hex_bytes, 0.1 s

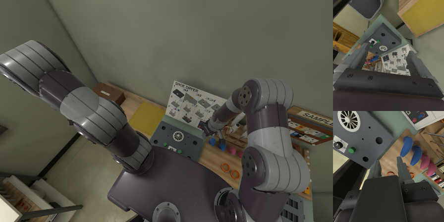R 246 744 296, -1 100 1, 91 0 40, 40. L -295 616 308, 44 89 6, -14 1 99, 94. Base. Camera 969, 0 85 53, 100 0 0

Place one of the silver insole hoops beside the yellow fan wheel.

7D58FF7887FD80171691F800800800800800800000800800800
